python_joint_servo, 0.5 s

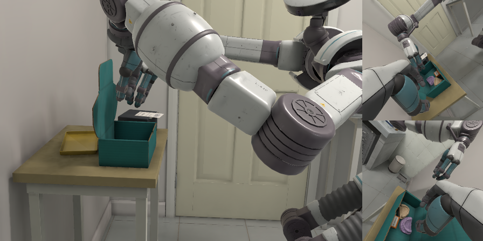R joints 128 30 -80 108 82 -58 -4, 712 125 174, 28 3 -96, 16 98 8, 40, tips 21 27 153, 29 88 155, 6 89 154. L joints 108 59 -43 98 109 -91 -55, 722 320 234, 22 0 -98, 2 100 0, 40, tips 21 -28 153, 30 -88 154, 6 -88 154. Torso joints 275. Base. Camera 531 1334 431, 4 -97 -25, -100 -5 3
right.servo_j([2.241, 0.519, -1.395, 1.885, 1.427, -1.007, -0.071])
right.gripper.move(0.040)
right.move_thumb(0.021, 0.027, 0.153)
right.move_index(0.029, 0.088, 0.155)
right.move_middle(0.006, 0.089, 0.154)
left.servo_j([1.887, 1.032, -0.745, 1.703, 1.896, -1.593, -0.957])
left.gripper.move(0.040)
left.move_thumb(0.021, -0.028, 0.153)
left.move_index(0.030, -0.088, 0.154)
left.move_middle(0.006, -0.088, 0.154)
torso.move(0.275)
base.move(0.000, 0.000, 0.000)

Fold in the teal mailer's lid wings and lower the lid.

right.servo_j([2.227, 0.548, -1.293, 1.777, 1.738, -1.112, -0.688])
right.move_thumb(0.022, 0.027, 0.153)
left.servo_j([1.928, 0.908, -0.757, 1.585, 1.906, -1.733, -1.253])
left.move_thumb(0.022, -0.027, 0.153)
